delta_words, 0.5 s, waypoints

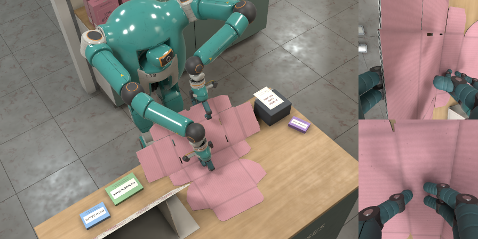R 7 1436 927, 17 98 3, -46 5 89, 15, tips 0 -17 146, 12 16 146, -12 15 147. L 0 1326 1103, 12 97 -23, 43 -26 -86, 39, tips 0 29 130, 12 -27 131, -12 -27 131. Base. Camera 1459, -6 77 63, 100 8 0

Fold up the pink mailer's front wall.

R down 7 cw 1 open 4t500500499i500508503m500501501 L left 16 down 53 away 32 tipaway 0t500500500i500500500m500499499 B501500500
